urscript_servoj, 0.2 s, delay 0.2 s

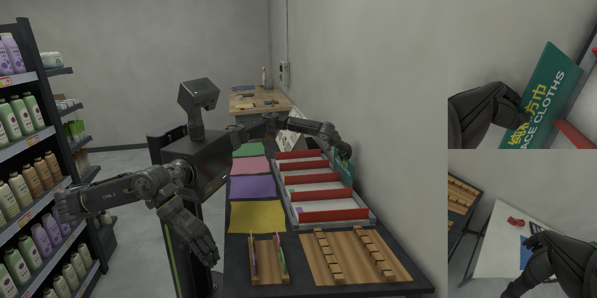R joints 67 112 -43 121 102 -72 16, 358 -440 317, 0 0 -100, 100 0 0, 81, tips 13 -10 103, 18 89 104, 3 90 105, -11 90 102, -24 88 86. L joints 100 80 -106 87 58 -60 29, 520 573 145, -12 30 -95, -95 -31 2, 0, tips 12 -33 104, 18 -46 105, 3 -44 105, -10 -41 102, -23 -42 92. Torso joints 684. Base. Camera 724 -842 782, -51 78 -37, 85 51 -10
servoj([1.1770, 1.9572, -0.7441, 2.1125, 1.7749, -1.2545, 0.2756]) # right
rq_move(0) # right
set_thumb([0.013, -0.010, 0.103]) # right
set_index([0.018, 0.089, 0.104]) # right
set_middle([0.003, 0.090, 0.105]) # right
set_ring([-0.011, 0.090, 0.102]) # right
set_little([-0.024, 0.088, 0.086]) # right
servoj([1.7502, 1.3942, -1.8450, 1.5207, 1.0174, -1.0505, 0.5106]) # left
rq_move(255) # left
set_thumb([0.012, -0.033, 0.104]) # left
set_index([0.018, -0.046, 0.105]) # left
set_middle([0.003, -0.044, 0.105]) # left
set_ring([-0.010, -0.041, 0.102]) # left
set_little([-0.023, -0.042, 0.092]) # left
set_torso([0.684])
set_base([0.000, 0.000, 0.0000])

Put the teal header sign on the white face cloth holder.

servoj([1.7454, 1.3936, -1.8467, 1.5208, 1.0163, -1.0433, 0.5109]) # left
set_thumb([0.012, -0.061, 0.089]) # left
set_index([0.016, -0.030, 0.097]) # left
set_middle([0.004, -0.034, 0.099]) # left
set_ring([-0.010, -0.038, 0.101]) # left
set_base([0.000, 0.000, -0.0001])
